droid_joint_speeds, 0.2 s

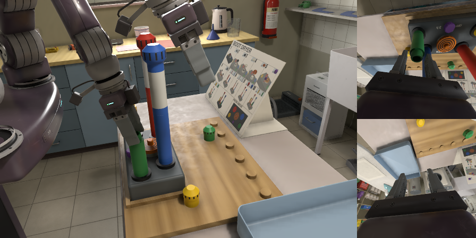R joints 5 2 13 105 0 38 0, 475 -229 381, 37 -3 -93, 10 100 0, 55. L joints -51 22 17 111 -26 19 58, 338 -104 206, 25 -8 -97, 29 96 0, 46. Torso joints 806. Base. Camera 333 -693 538, 17 87 -46, 97 -23 -7

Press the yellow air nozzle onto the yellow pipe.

[-0.02, 0.10, 0.09, 0.03, 0.09, -0.09, -0.40, 0.41, 0.03, -0.19, -0.17, 0.10, 0.29, 0.23, -0.33, 0.51, 0.000, 0.000, 0.000, 0.00]
